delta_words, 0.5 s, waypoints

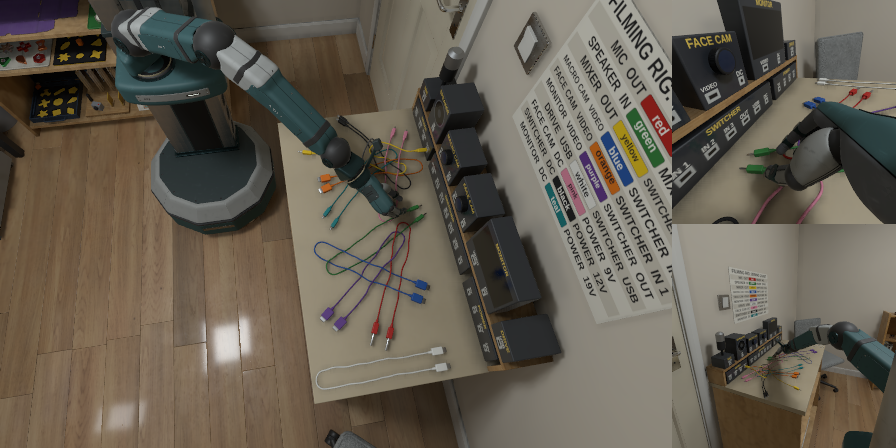R 210 944 447, 70 69 17, 23 0 -97, 9, tips 15 30 125, 15 64 126, 6 43 74. Base. Camera 996, 3 92 38, 100 -4 0

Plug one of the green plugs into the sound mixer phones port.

R right 36 down 39 away 9 ccw 2 close 1t500500500i500500500m500500500 B500500500
